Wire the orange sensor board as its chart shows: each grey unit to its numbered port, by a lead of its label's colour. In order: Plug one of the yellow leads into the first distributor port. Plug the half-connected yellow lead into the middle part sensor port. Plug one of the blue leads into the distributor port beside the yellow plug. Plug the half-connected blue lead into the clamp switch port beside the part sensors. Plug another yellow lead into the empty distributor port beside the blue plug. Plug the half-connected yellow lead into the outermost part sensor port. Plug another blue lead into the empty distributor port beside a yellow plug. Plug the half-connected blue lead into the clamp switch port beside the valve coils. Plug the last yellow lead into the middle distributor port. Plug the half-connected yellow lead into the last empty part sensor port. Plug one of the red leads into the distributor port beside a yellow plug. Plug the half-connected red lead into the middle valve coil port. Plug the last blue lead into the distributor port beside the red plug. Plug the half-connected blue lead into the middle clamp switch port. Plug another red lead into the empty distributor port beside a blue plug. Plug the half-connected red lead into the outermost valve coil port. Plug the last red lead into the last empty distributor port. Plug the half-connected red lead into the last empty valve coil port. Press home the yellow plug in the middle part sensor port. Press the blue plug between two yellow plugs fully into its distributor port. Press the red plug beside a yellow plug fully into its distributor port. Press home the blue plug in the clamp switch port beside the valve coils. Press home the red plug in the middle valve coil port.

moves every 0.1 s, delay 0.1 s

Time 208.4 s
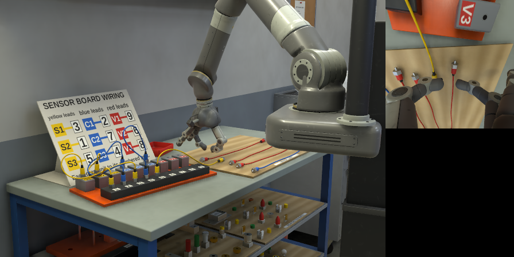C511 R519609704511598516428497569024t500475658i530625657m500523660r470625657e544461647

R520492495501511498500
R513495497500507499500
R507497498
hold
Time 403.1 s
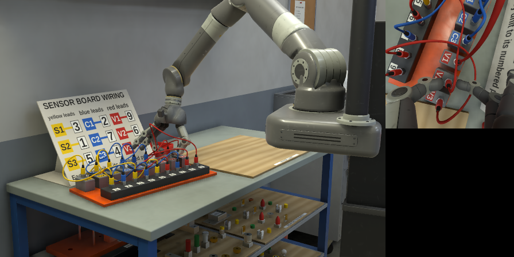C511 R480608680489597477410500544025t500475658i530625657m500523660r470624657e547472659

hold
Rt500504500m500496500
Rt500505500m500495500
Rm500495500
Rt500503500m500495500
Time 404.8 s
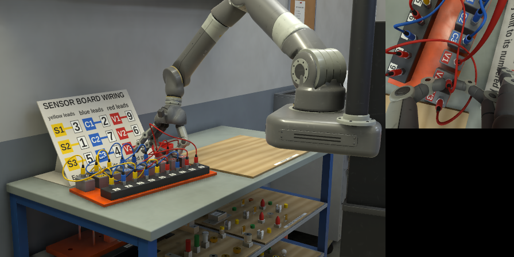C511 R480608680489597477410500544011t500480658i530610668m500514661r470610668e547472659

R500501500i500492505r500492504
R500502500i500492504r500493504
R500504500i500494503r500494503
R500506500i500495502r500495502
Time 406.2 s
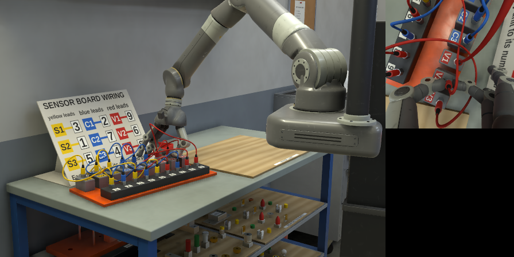C511 R480609680488597477410500544010t500481657i530594676m500514659r470595676e547473659

R500502500
R500500500
R500499500
hold
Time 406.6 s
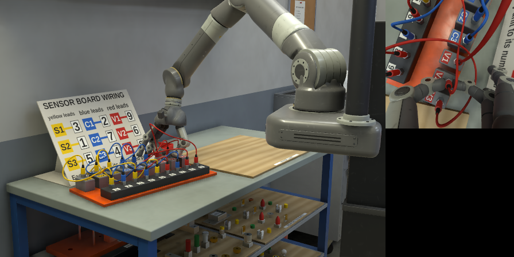C511 R480609680489597477410500544010t500481658i530594676m500514660r470595676e547472659

hold
Rm500481489
Rt500508495i500508496m500487492r500508496
Rt500500498i500517491m500499497r500520489
Rt500495501i500525485m500508500r500522487
Rt500494501i500517489m500510501r500519487
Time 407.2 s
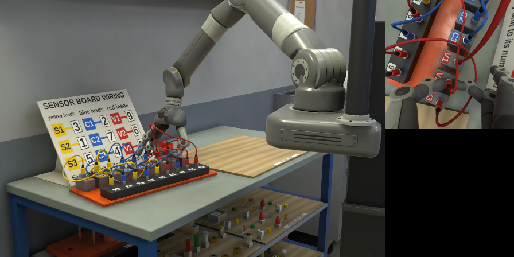C511 R480609680489597477410500544010t500481657i530602672m500514660r470604672e547472659

Rt500494501i500513489m500509501r500513490
Rt500497500m500504500
Rt500499500m500501500r500503497
R500499500
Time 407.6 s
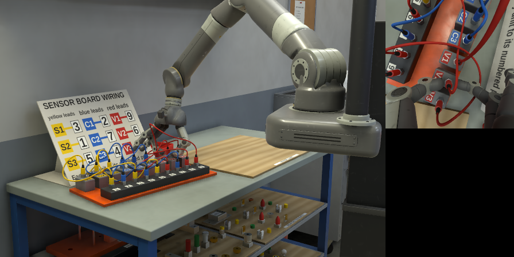C511 R480609680489597477410500544025t500475658i530622659m500523660r470624658e547472659

R500492500r500502498
R500484500
R500477500
R501473501
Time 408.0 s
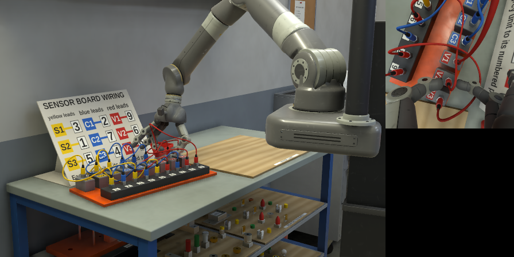C511 R480605680489597477410500544025t500475658i530624657m500523660r470622659e548470658

R506468503
R511463506
R517458510
R524458512e525479490
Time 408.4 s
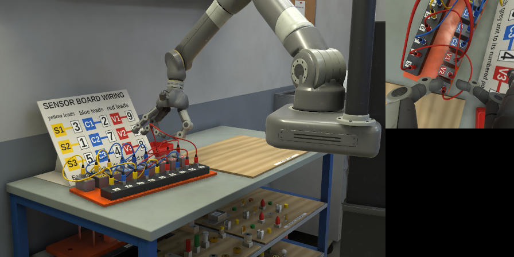C511 R482591682488597477410500544025t500475658i530624657m500523660r470623658e552462653

R531461514
R538466515
R542469516
R543473516
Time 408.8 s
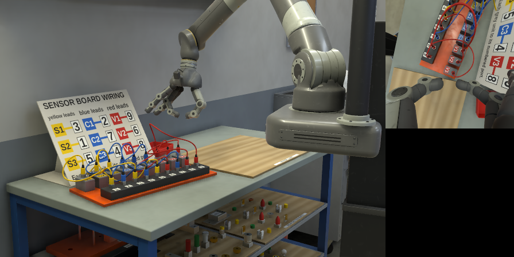C511 R495574688488597478410499544025t500475658i530624657m500523660r470623658e564452648

R541476515
R535480513
R524487508
R514493504
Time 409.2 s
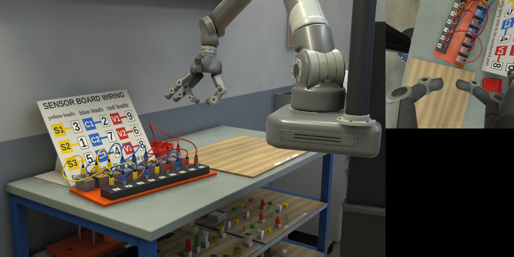C511 R513563694488597477410499544025t500475658i530624657m500523660r470623658e573446643

R507497503
R504498502
hold
R501499500
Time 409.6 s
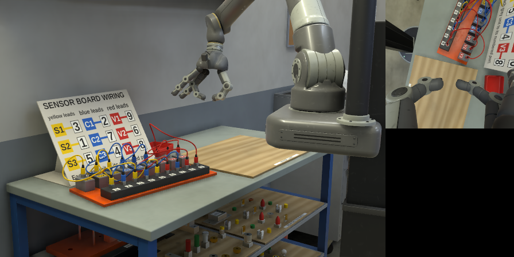C511 R517561695488597477410500544025t500475658i530624657m500523660r470623658e575445642

hold
hold
hold
hold
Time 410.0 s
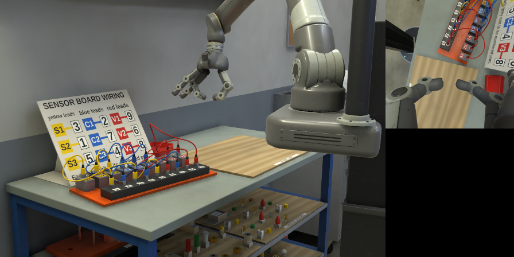C511 R517561695489597477410500544025t500475658i530624657m500523660r470623658e575445642

hold
hold
hold
hold
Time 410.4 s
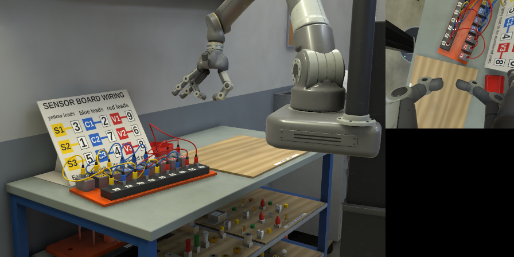C511 R517561695489597477410500544025t500475658i530624657m500523660r470623658e575445642

done
